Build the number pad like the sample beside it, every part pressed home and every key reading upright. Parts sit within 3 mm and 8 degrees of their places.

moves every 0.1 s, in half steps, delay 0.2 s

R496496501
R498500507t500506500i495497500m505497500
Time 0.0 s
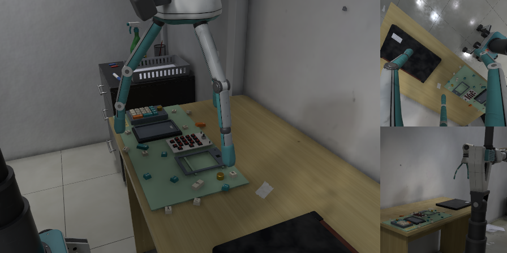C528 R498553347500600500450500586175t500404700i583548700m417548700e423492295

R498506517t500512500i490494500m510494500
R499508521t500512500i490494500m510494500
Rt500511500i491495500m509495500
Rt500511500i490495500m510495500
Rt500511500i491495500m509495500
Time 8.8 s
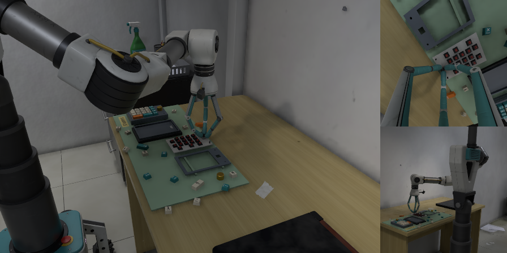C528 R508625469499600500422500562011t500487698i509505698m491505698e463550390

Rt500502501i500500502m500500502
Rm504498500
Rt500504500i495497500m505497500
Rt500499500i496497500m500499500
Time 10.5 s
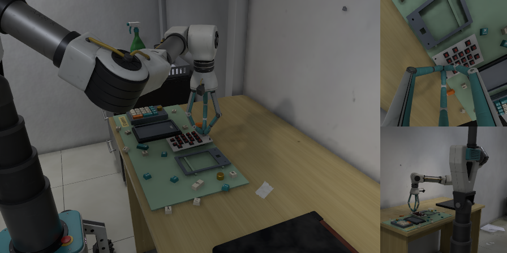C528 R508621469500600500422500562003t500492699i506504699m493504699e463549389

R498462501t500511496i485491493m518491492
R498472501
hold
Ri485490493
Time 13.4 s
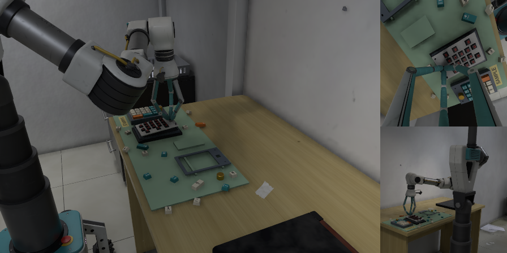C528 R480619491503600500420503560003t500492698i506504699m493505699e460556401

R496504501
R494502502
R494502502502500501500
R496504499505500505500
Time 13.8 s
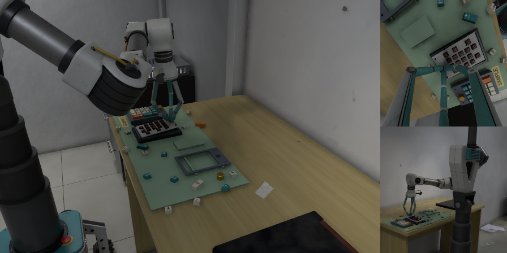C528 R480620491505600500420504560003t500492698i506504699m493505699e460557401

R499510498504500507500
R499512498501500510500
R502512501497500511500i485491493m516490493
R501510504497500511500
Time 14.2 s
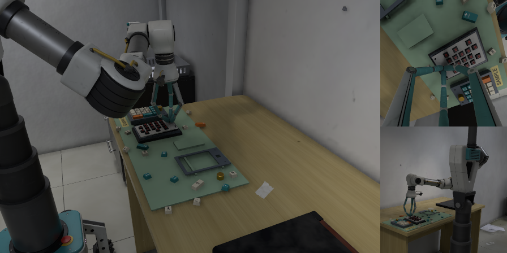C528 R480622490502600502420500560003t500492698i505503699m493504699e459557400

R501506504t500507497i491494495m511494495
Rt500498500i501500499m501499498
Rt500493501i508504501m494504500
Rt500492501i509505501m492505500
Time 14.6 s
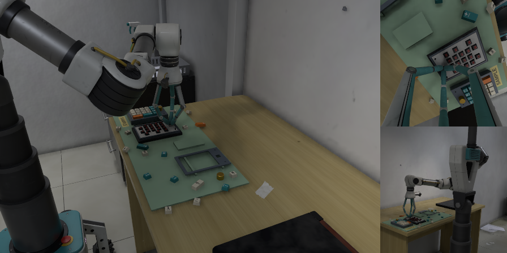C528 R480624491496600500420496560003t500491698i505504698m493504699e459557402

Rt500493501m493504501
Rt500498501
hold
Rt500501500
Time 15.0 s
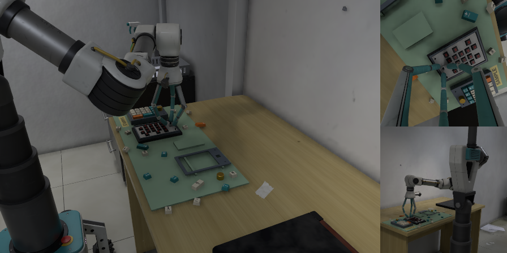C528 R480624491496600501420496560021t500483700i515509699m486508699e459557402

R498492501i499499500
R496484499
R486476495499500498500
R472472489t500503500i498499500m502499500
R454478481499500496500t500505500i496498500m504498500
R440486477498500494500t500505500i496498500
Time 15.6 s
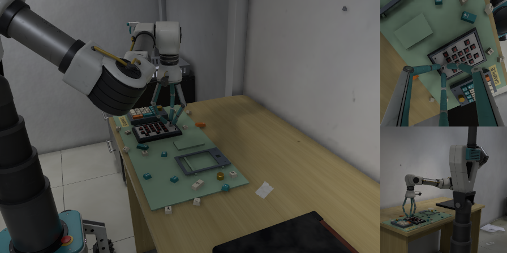C528 R479622491496600501420497560020t500484700i514508699m485508699e460557401

R442494478498500494500t500505500i496498500m504498500
R454496483498500494500t500505500i496498500m503498500
R473498491t500505500i496498500m503498500
Rt500505500i496497500m503498500
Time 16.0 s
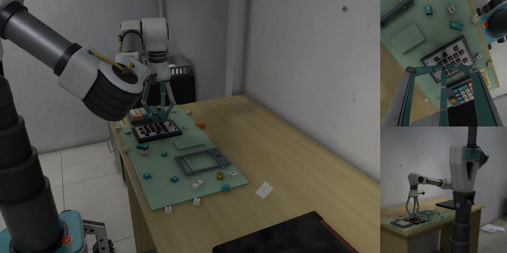C528 R471619487499600500420499560010t500490700i510506699m490506699e458558397

R496498499500500500500t500504500i496497500m503498500
Rt500503500i496497500m503498501
Rm504498500
R496500501m505497500
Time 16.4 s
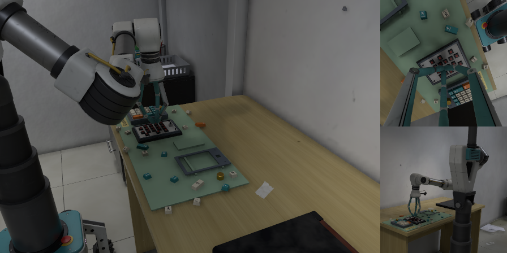C528 R468619485501600500420501560000t500495700i506504700m493504699e457559396

R494508500t500507497i493495496m506496497
R494518500i492495496
R494520500i492495497m506497497
R496518501500502500500
R496516501
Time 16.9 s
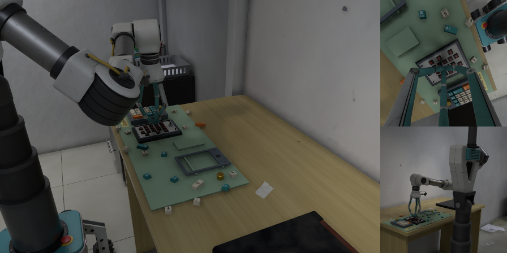C528 R467621485501600500420500560000t500496700i505503700m494503700e457559395

R498518501
R498526501i493495497
R498534501i493496497
R498544501t500510496i487492494m511493495
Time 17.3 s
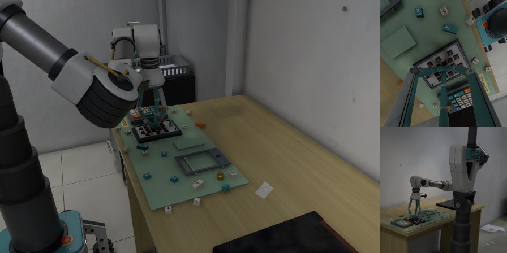C528 R467624485500600500421500561000t500496700i505503700m495504700e456561395

R498550501t500515494i480489492m517490493
R500548500m516490493
hold
R501546498497500503500
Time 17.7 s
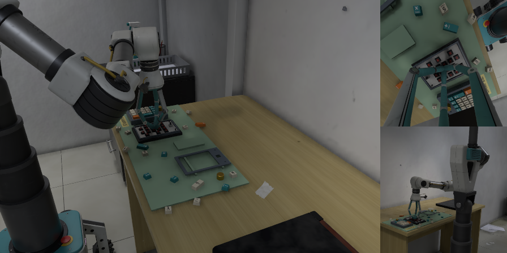C528 R467625486501600501421500561000t500497699i506502697m497503698e455561395

hold
hold
R501518498t500514495i481491495m514492495
R501492498t500512496i484493496m512493496
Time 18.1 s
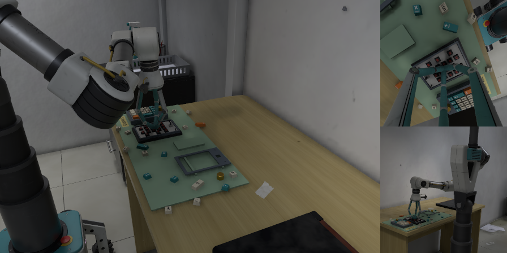C528 R467625486501600501421500561000t500496699i506501697m497502697e455561396

R501474498t500495500i499501501m497502501
R499462498t500464503i529518504m469517504
R499464496t500448502i549528501m450528501
R500478494t500451500i546527500m455526500
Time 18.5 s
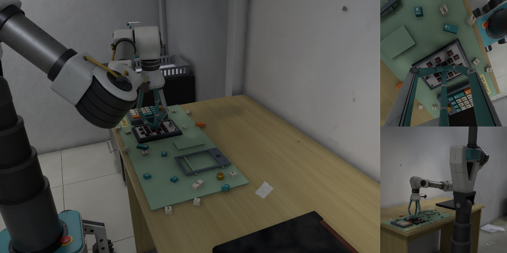C528 R467625485500600500421500561000t500495699i505503699m495504699e456561396

R507490488t500472497i526515497
R511494480t500489498
R516494473
R519496470
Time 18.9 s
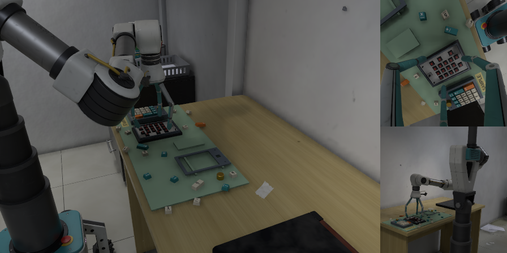C528 R468620484500600500421500561113t500438700i554532700m445532700e457559394

R522496467
R524498467
R524498465
R522498465
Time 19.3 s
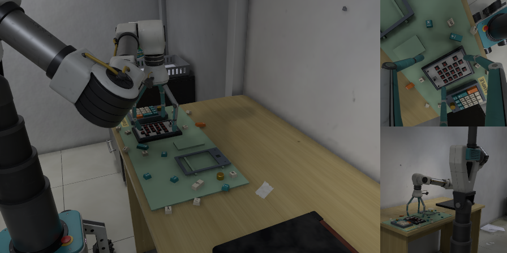C528 R472620479500600500421500561118t500435700i557533699m444533700e457557390

R522498467
R522498467
R522500467
R522500467
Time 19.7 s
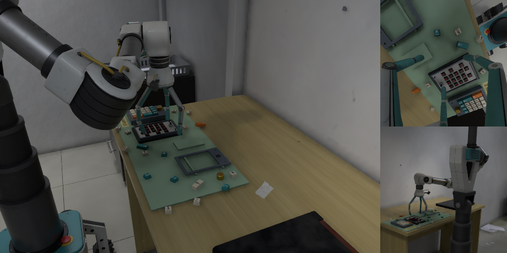C528 R476619473500600500421500561118t500435700i557533699m444533700e457555384

R522498467
R524498467
R524498465
R524498465
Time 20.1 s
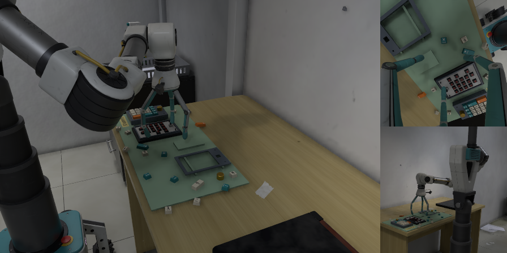C528 R480620467500600500421500561118t500435700i557533699m444533700e457553379

R522498465
R522498467502502499500
R522498467
R522498467
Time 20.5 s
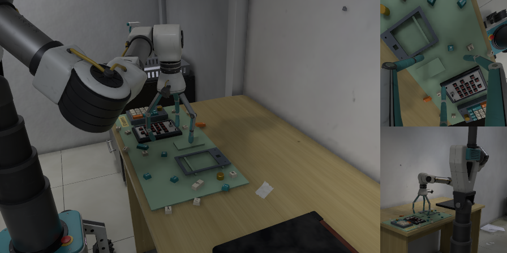C528 R485620461500600500421500561118t500435700i557533699m444533700e457551374

R522498467500500500500
R522498467
R522498467
R522496467
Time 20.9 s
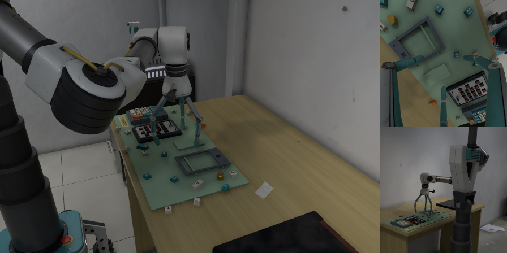C528 R489620455500600501421499561118t500435700i557533699m444533700e456549369

R524498465
R524498465
R522498467
R522498467
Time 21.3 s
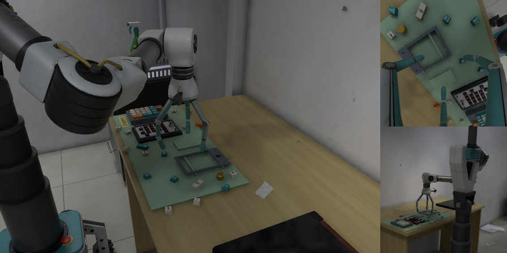C528 R494620449500600501421499561118t500435700i557533699m444533700e455547365

R522498467
R522498467
R521502470500500500500
R518508474
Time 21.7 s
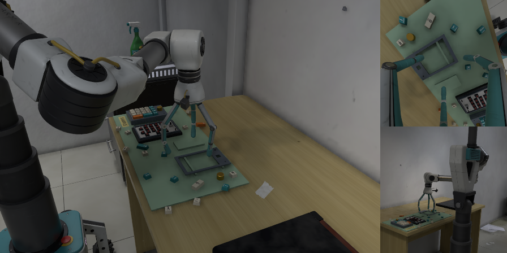C528 R498620443500600501421499561118t500435700i557533699m444533700e454545362

R513512480
R508514485
R502512493
R498510499
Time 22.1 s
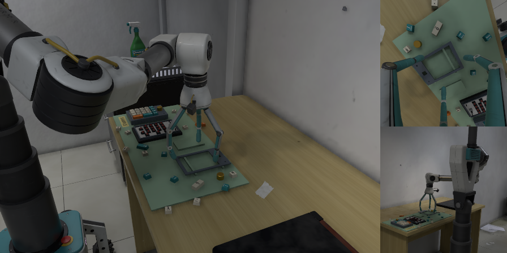C528 R502621438499600501421499561118t500435700i557533699m444533700e454543359

hold
hold
R498498501
hold
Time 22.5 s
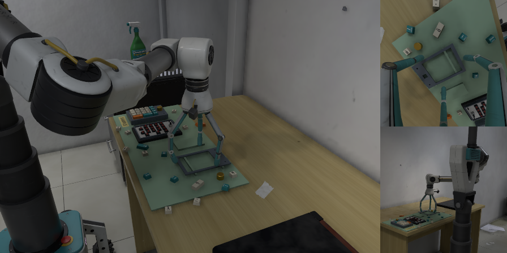C528 R502624437499600501421499561118t500435700i557533699m444533700e453544359

hold
R498506501498500501500
R498516501498502499500
R498520501
R498520501
R498512501498500501500
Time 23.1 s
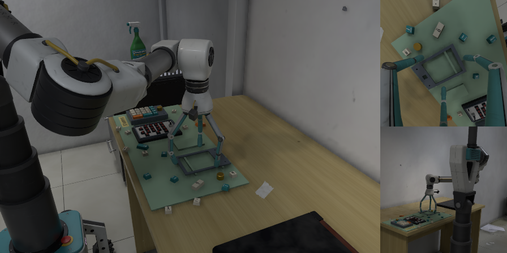C528 R502625437499600500421499562118t500435700i557533699m444533700e453544360

R499508502
hold
hold
hold
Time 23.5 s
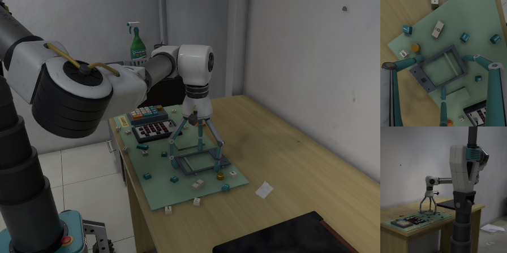C528 R502628437499600499422500562118t500435700i557533699m444533700e453546361

Rt500505500i495497500m504498500
hold
Rt500505500i495497500m504498500
Rt500502500m502499500
Rt500504500i494496500m505497500
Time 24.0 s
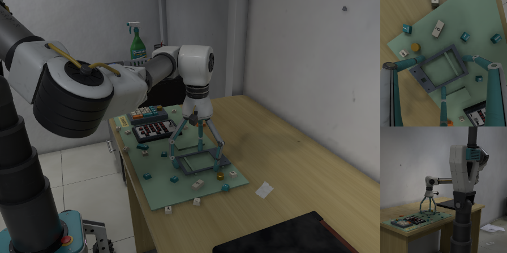C528 R502628437499600499422500562111t500439700i553531699m447531700e453546361

hold
Rt500505500i494496500m506496500
hold
R498494501
R498490501
R498482501
R498476501502500499500
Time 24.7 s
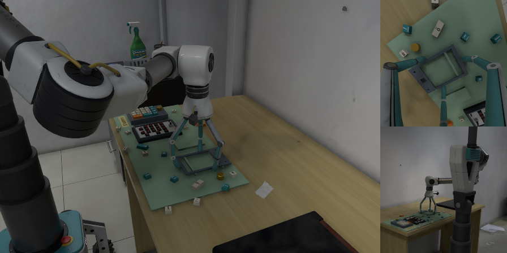C528 R502628437499600499422500562106t500441699i551529699m448530700e453546361

R496468501
R496464501
R496464501
R498470501
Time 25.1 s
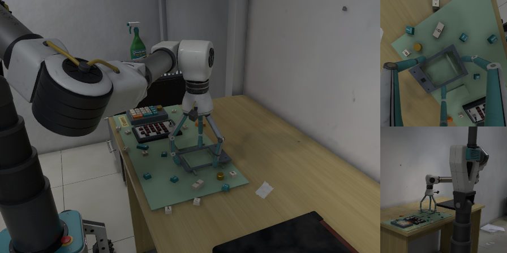C528 R502624437499600500422500562106t500441699i551529699m448530700e453545360

R498478501
R498486501
hold
hold
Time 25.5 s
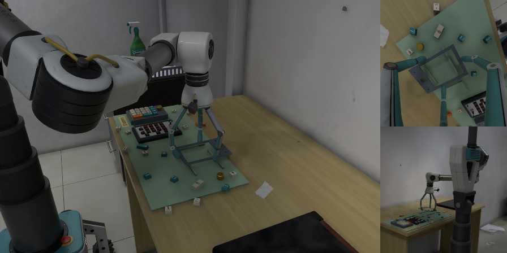C528 R502620437500600500422500562106t500441699i551529699m448530700e454543359

hold
R490496511
R481496522
R462496545
R445498566
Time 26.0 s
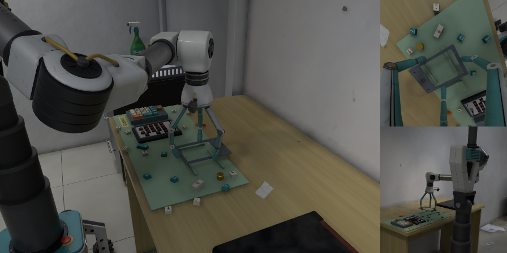C528 R502619437499600500422499562106t500441699i551529699m448530700e454543359

R426498588
R417498601
R411496609
R412496611
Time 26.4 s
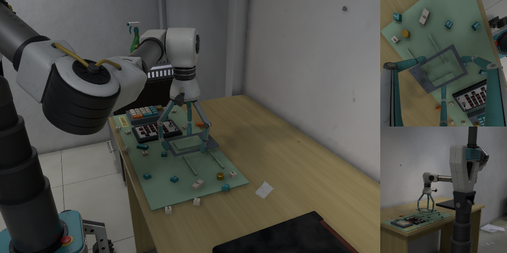C528 R492619449499600500421500562106t500441699i551529699m448530700e455546364

R412498611
R411502609i494498500m505495500
R417504601
R426506588
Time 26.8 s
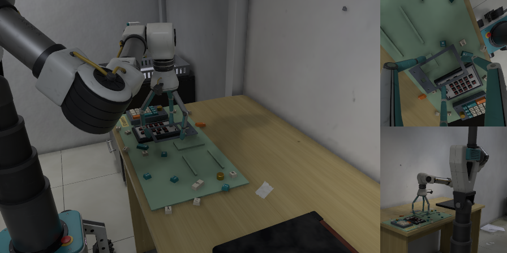C528 R477619468500600500422500562106t500441699i551529699m448530700e456554378

R445506564
R462504543
R479506522i496496500m506497500
R492510508
